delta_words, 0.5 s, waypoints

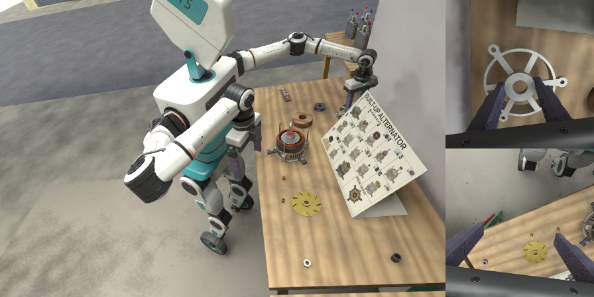R -14 610 524, 0 100 0, 53 0 85, 128. L 517 803 958, 0 100 0, -97 0 -24, 53. Base. Camera 887, -12 71 70, 99 16 0

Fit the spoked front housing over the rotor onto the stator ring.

R left 1 tipaway 0 L left 162 up 110 away 22 tipnear 1 ccw 21 close 10 B500500500
